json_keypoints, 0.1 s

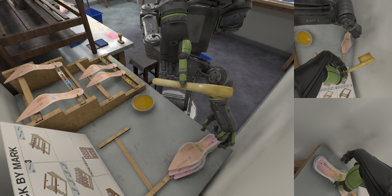R 623 157 890, 29 -26 -92, 65 76 -1, 64, tips 15 7 124, 24 86 125, 7 86 125, -10 40 66, -22 39 60. L 651 5 1156, 92 18 -35, 38 -12 92, 4, tips 14 -39 125, 21 -56 124, 3 -59 125, -13 -59 121, -28 -65 110. Base. Camera 924 -16 1387, -65 -16 -75, -23 97 -1
{"right": {"points": [587.8, 189.1, 1000.3, 595.8, 125.4, 890.6, 650.0, 189.3, 889.4], "thumb": [15.3, 7.2, 124.4], "index": [23.5, 86.0, 125.2], "middle": [6.7, 85.9, 124.9], "ring": [-10.4, 39.9, 66.2], "little": [-21.6, 39.0, 60.0]}, "left": {"points": [541.1, -16.8, 1198.6, 655.7, 3.6, 1167.0, 646.7, 6.3, 1145.3], "thumb": [14.3, -39.2, 124.5], "index": [20.9, -56.2, 123.7], "middle": [3.5, -59.5, 124.9], "ring": [-13.0, -59.2, 121.0], "little": [-27.7, -64.8, 109.5]}, "base": [0.0, 0.0, 0.000]}

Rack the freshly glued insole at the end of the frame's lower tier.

{"right": {"points": [591.4, 187.8, 992.0, 598.8, 123.2, 882.8, 653.0, 187.2, 880.8], "thumb": [15.4, 7.0, 124.4], "index": [23.5, 86.2, 125.2], "middle": [6.7, 86.1, 124.9], "ring": [-10.5, 40.0, 66.1], "little": [-21.0, 39.0, 60.4]}, "left": {"points": [541.2, -16.9, 1198.4, 655.1, 3.7, 1165.2, 647.6, 6.1, 1146.8], "thumb": [16.1, -53.2, 119.4], "index": [20.5, -46.9, 120.5], "middle": [3.0, -59.3, 125.0], "ring": [-12.5, -58.7, 121.3]}}
